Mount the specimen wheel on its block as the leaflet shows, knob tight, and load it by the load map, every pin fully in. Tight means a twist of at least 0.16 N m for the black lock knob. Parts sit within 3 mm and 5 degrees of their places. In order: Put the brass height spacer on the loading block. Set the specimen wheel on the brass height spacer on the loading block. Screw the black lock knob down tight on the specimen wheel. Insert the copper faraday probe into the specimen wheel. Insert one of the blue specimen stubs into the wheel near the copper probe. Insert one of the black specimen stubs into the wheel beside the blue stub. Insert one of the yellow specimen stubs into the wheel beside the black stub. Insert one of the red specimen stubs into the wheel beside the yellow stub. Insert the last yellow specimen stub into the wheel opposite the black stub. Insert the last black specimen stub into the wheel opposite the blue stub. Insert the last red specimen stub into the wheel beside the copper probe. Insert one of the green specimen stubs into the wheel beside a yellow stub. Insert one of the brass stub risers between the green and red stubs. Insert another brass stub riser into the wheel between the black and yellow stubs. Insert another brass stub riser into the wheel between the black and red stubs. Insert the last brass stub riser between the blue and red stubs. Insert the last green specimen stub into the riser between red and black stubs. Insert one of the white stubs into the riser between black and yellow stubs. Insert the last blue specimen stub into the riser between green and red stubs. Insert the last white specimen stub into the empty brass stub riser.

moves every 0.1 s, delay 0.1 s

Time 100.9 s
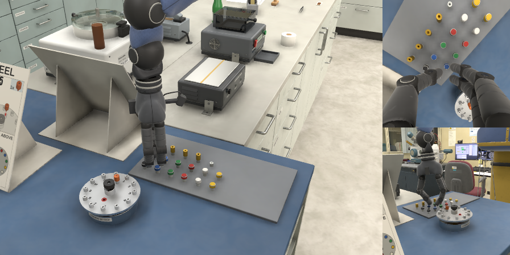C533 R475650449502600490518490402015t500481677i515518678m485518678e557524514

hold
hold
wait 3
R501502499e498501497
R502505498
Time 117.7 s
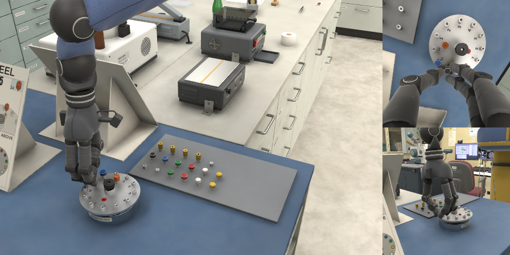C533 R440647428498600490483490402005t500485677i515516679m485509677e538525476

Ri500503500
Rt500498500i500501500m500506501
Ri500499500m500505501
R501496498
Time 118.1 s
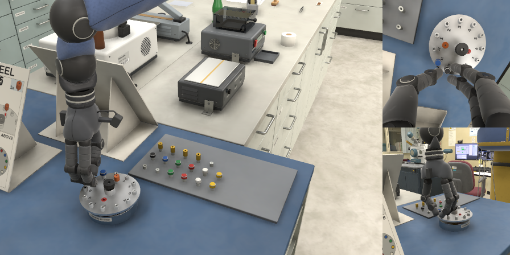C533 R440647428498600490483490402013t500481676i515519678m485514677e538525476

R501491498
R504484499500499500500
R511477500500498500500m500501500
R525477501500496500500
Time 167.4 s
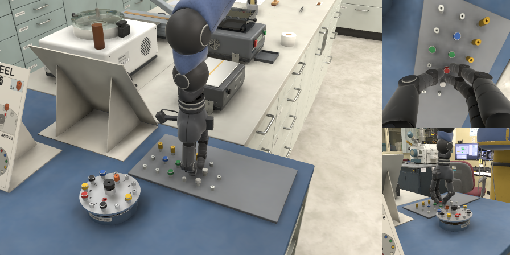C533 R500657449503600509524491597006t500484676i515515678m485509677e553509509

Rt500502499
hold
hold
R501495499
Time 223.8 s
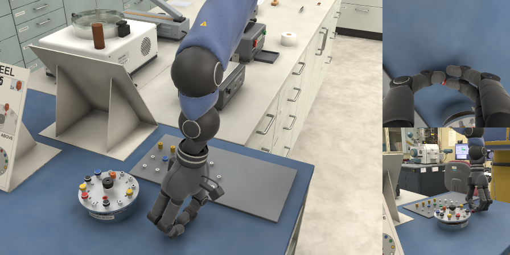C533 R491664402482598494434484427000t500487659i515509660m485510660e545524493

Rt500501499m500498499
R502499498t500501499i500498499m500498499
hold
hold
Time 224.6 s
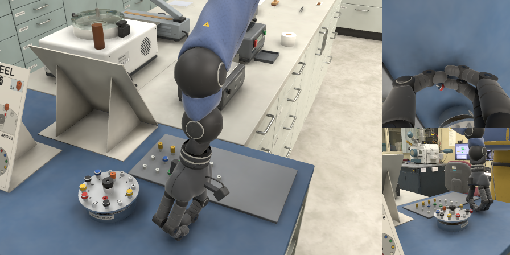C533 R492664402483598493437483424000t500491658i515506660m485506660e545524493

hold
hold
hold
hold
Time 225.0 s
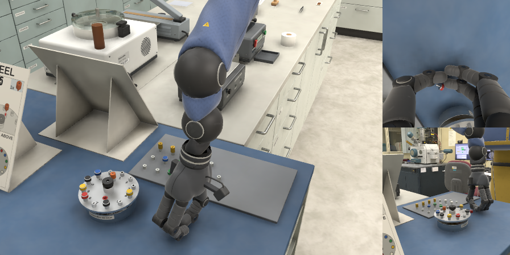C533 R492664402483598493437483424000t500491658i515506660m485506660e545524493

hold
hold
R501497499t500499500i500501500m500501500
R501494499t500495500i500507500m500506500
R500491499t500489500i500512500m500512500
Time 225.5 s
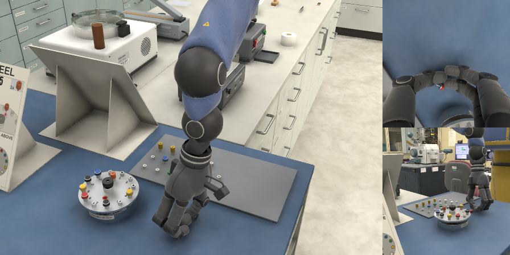C533 R492663402483598493437483424000t500490658i515506660m485507660e545524493

R500490499500499500500t500489500i500513500m500513500
R501488499500495500500
R501488499500489500500
R501490500501480500500e500485502
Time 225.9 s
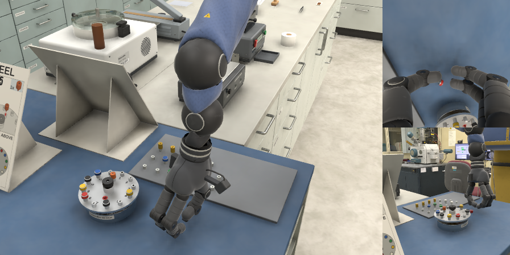C533 R493659402483598492441483421019t500479658i515520660m485520660e545522494

R502494501501472500500e500484502
R501496501501464500500
R501498502501459499500e498485497
R501498502501456500500
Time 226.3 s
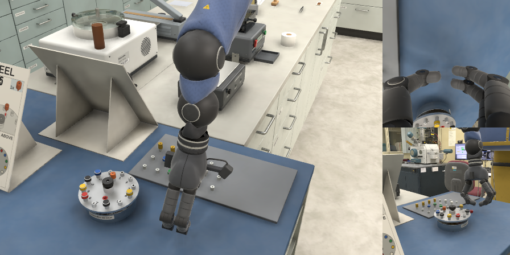C533 R493657402488598487481485403020t500478658i515520660m485520660e545515495

R501499501501454500500e495482490
R501500502501453500500e493481484
R499498502501453500500
R499498502501453501500e491480477
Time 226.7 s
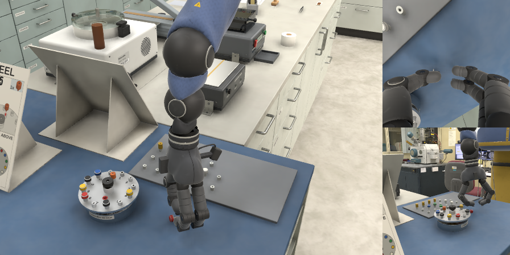C533 R493658404498599484546486412020t500478658i515520660m485520660e543506490

R499499501501453501500
R498498501501454501500e489480467
R498499500500453501500
R497498500500453501500e490481462
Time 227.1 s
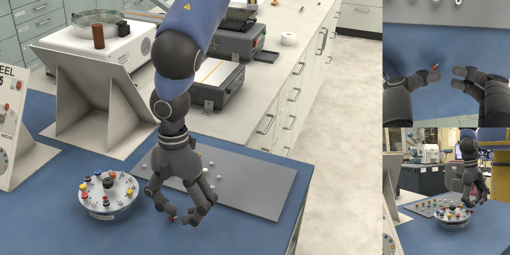C533 R493657404507599486592488462020t500478658i515520660m485520660e539497479

R498499500500454501500
R497498499500453501500e491483455
R498499499500453501500
R497498498500454502500e494490460
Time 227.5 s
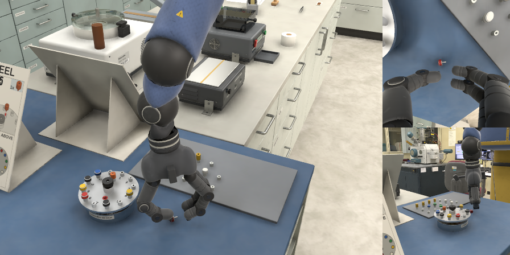C533 R491657405513599493595489529020t500478658i515520660m485520660e535489462

R498499498499453502500e496497472
R497499499499453501500e497502482
R497500500499453501500e497505485
R496500501499454501500e497506487
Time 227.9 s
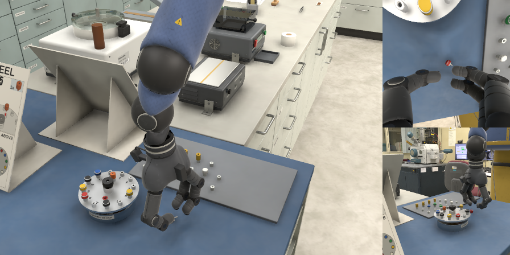C533 R490657405514599501555492583020t500478658i515520660m485520660e534485450

R496501501499453500500e498505489
R496500502500454500500e498507494
R497500502500456500500e498513503
R497500503499459500500e499515513
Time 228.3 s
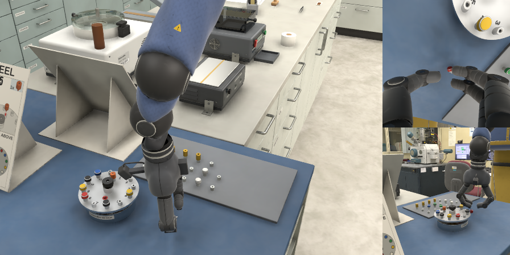C533 R488658406510599508491493599020t500478658i515520660m485520660e533486446

R498501503499462500500e499517514
R499500502500468500500e500515515
R499500501500473500500e500515514
R499499500500481500500e500511510
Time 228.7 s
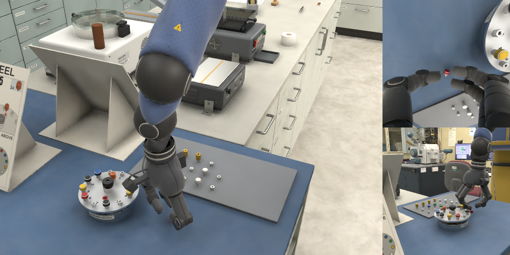C533 R487658408506599511443494582020t500478658i515520660m485521660e533491452

R500500499500488500500e500508506
R501499499
hold
R500498499501500500500
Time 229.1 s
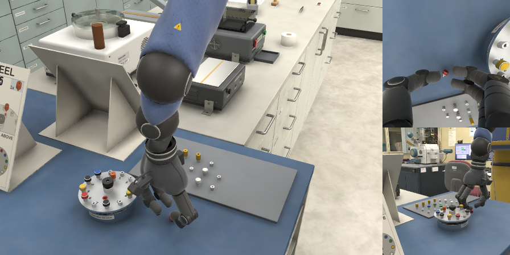C533 R486659408504599511431495572020t500478658i515520660m485521660e533494455

hold
hold
hold
R501502499500501500500e500510506
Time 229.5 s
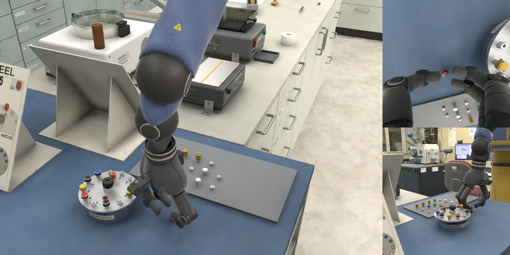C533 R486659408504599512431494572020t500478658i515520660m485521660e533493455

R500505499500503500500e499519508
R500509499500503500500e499522508
R500509498500503500500e499519504
R501509498e499517502
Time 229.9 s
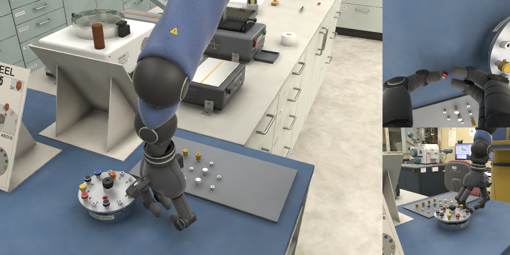C533 R486662408505599511433495574020t500478658i515520660m485521660e533498458

R500505498
R501503499
hold
hold
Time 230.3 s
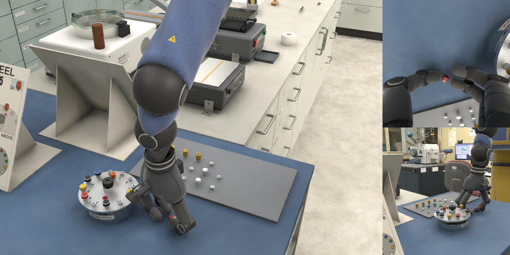C533 R486664408505599511434495575020t500478658i515520660m485521660e533502458

hold
R500499499
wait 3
Rt500505500i500496500m500495500
hold
Rt500505500i500496500
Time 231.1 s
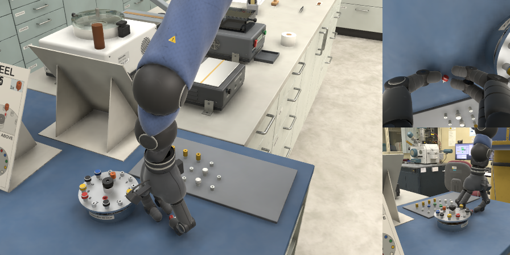C533 R486664408505599511434495575016t500480658i515519660m485518660e533502458

Rt500503500i500496500m500495500
Rt500503500i500496500m500495500
Rt500503500i500496500m500495500
Rt500498500i500496500m500501500
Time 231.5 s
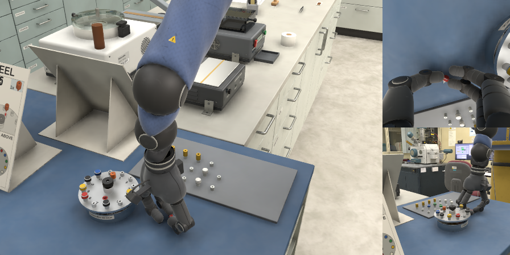C533 R486664408505599511434495575007t500484659i515514660m485514660e533502458

Rt500498500i500496501
Ri500496501
Rt500501500i500499500m500499500
Rt500502499i500500499
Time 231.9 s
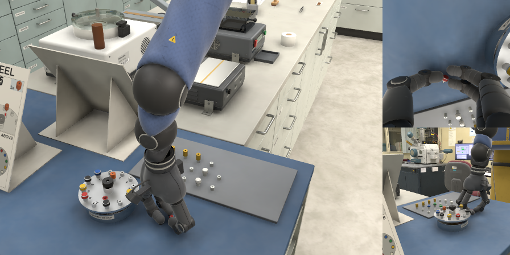C533 R486664408505599511434495575007t500482659i515509661m485514660e533502458

Rt500504500i500497500m500497500
Rt500505500i500497500m500495500
Rt500501500i500500499m500499500
Ri500501499m500499498
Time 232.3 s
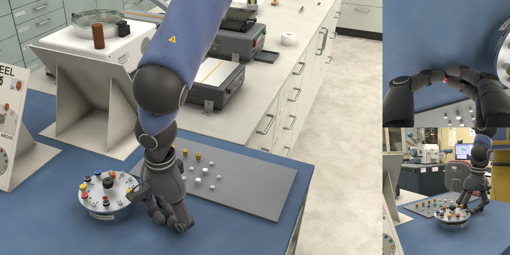C533 R486664408505599511434495575003t500485660i515507660m485513661e533502458

Rt500500498m500499498
hold
hold
hold
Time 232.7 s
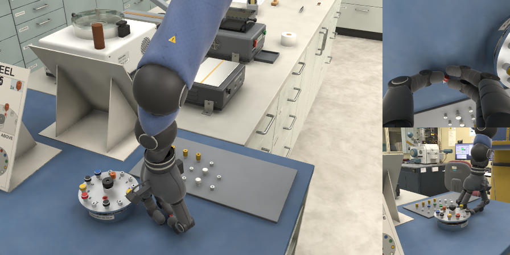C533 R486664408505599511434495575004t500484658i515509659m485513660e533502458

hold
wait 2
R501495500496500505500
R502491500493500509500
R502487501494500507500
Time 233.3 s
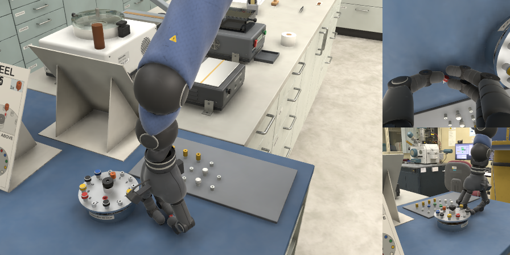C533 R486663408500600508435494575004t500484658i515509659m485513660e534500465

R502486499
R501480498
R500476497500502499500
R500478499500510499500
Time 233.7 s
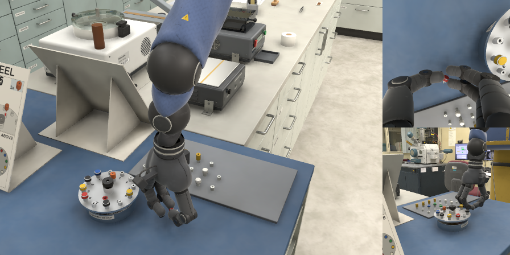C533 R486658408496600504435494575004t500484658i515509659m485513660e535497468

R500484500500519500500
R499487501500527500500
R498489501500532499500
R497490501500534499500
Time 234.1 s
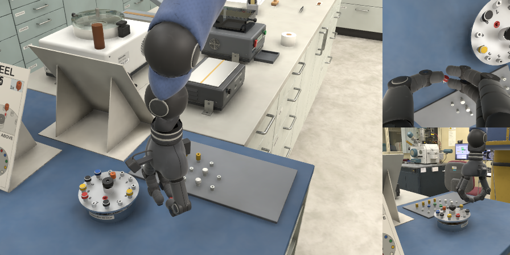C533 R486650408497600505455495589004t500484658i515509659m485513660e537494472

R497491500500533500500
R497490501500533500500
R497490501500533500500
R497491501500533500500e501510505
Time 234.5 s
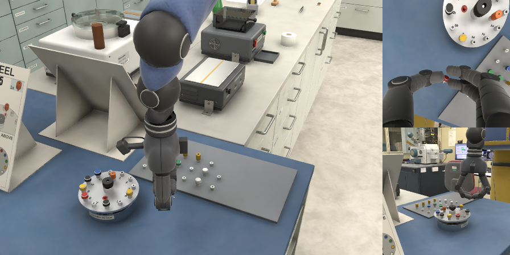C533 R484647409500600504503496600004t500484658i515509659m485513660e538499477

R497492502500533500500
R496491502500533500500
R496492502500532500500
R496493502500533500500
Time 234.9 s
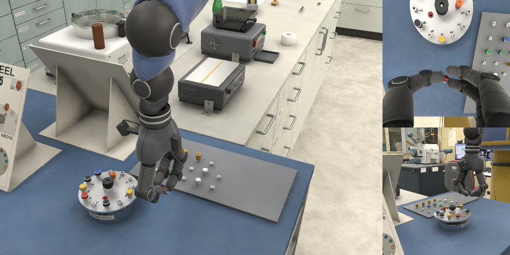C533 R482643410502600503554496584004t500484658i515509659m485513660e539503482

R496493502500533500500
R495493503500533500500
R495494502501532500500
R495495502501533500500
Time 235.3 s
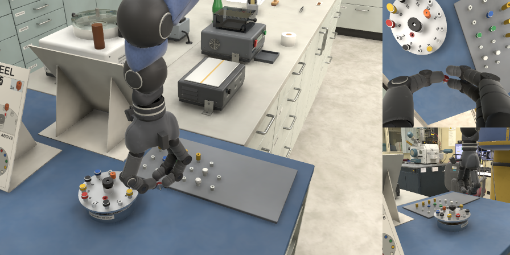C533 R480641412503600501584497554004t500484658i515509659m485513660e541507485

R494495503500533500500
R494496504500533500500e502510505
R495496504500532500500
R494495502501533501500e501503501
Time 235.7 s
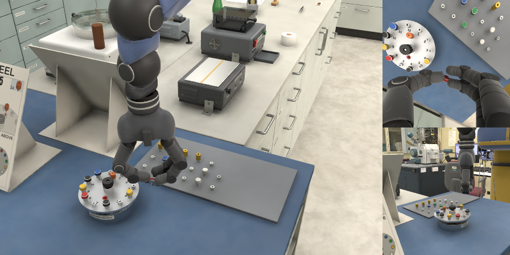C533 R478639413504600500600496508004t500484658i515509659m485513660e542512488

R494496502501533501500e499498499
R494496502501533500500
R494496503500533500500
R495498504500532501500
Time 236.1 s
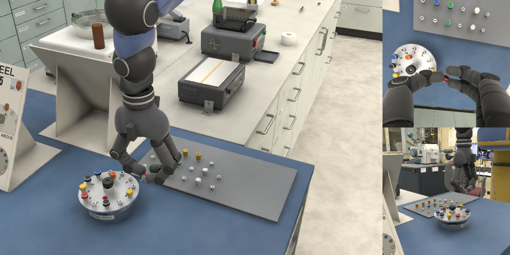C533 R475638415503600499592497460004t500484658i515509659m485513660e542512489

R494498505500533501500
R494498504501533500500
R494498503501533500500e498492495
R494499502501532500500e497490494
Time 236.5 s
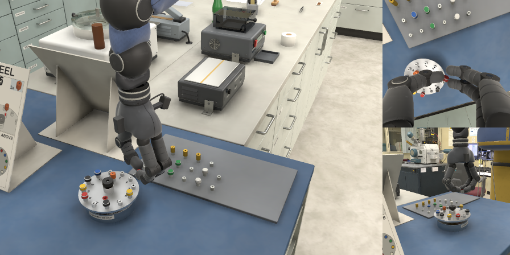C533 R472637417501600498563497422004t500484658i515509659m485513660e543518492

R493497503501533501500e499489496
R495499504500533500500e498498498
R493496504500533500500
R494500504500533500500e498506498
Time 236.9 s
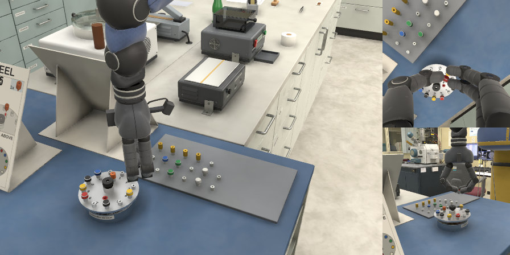C533 R469637419500600498519498402004t500484658i515509659m485513660e543513490

R494499504501533501500e497498496
R494498503501533501500e498502497
R494498503500533500500e498508498
R494500504500533500500e497502496
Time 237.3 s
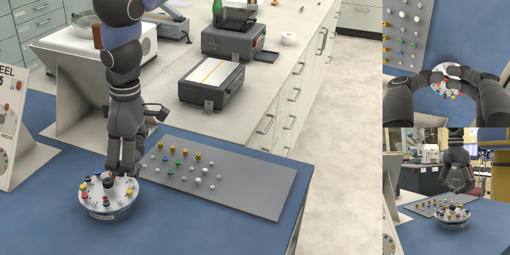C533 R466637421499600499471499404004t500484658i515509659m485513660e543513490

R493498504501533500500e497499493
R493498503501533500500e498505494
R493499503500533500500e497501494
R492499504500534500500e496501493
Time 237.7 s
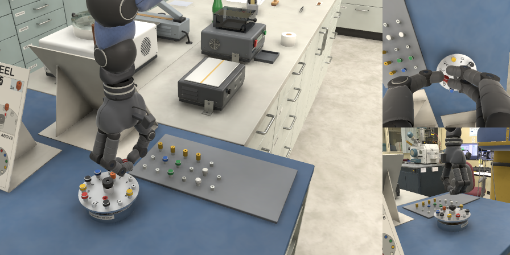C533 R463637423499600500430499429004t500484658i515509659m485513660e542514489

R493500504500533500500e497508495
R493499504500533500500e497506495
R493500505501533500500e496499491
R492499505501533500500e497504492
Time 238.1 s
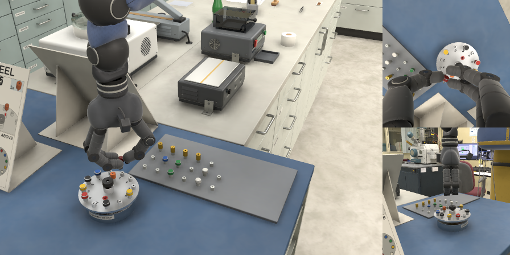C533 R460637425500600500404500471004t500484658i515509659m485513660e541514487

R492500504500530500500e498512495
R493503504500520500500
R495505503
R497502501
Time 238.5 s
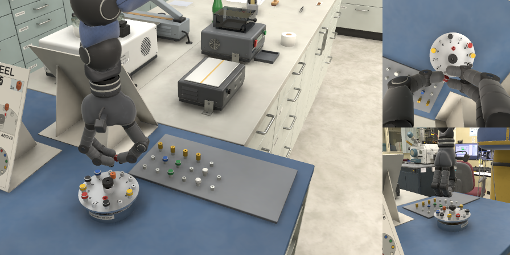C533 R456638428500600500401500512004t500484658i515509659m485513660e541517486

R500500499
hold
hold
hold
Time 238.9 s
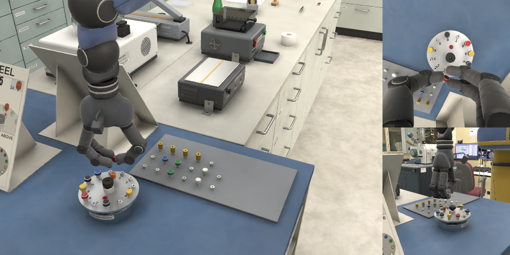C533 R455639428500600500401500513004t500484658i515509659m485513660e541517485

R500499499500501500500
hold
hold
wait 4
R502498500495500503500
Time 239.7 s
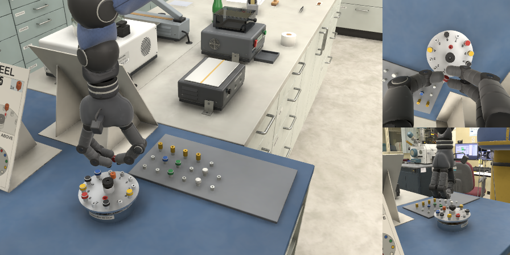C533 R455639428500600500401500513004t500484658i515509659m485513660e541518485

R504498501489500506500
R505498505486500507500
R504498504485500508500
R503498502485500508500e529517544
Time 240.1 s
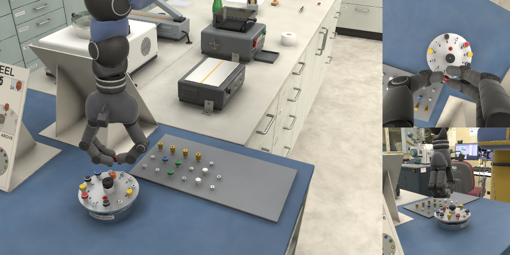C533 R456639429494599488401495513004t500484658i515509659m485513660e547521498

R504499501485500508500
R503498501485500508500
R503499502484500509500
R503499502484500509500
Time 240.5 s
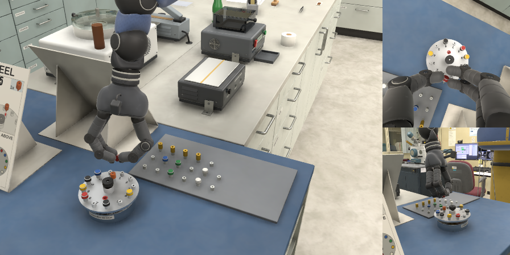C533 R456639429483593468402487515004t500484658i515509659m485513660e558527515

R503500503484501508500
R502499502484500508500e531526526
R503500502485500508500
R503500502485500509500
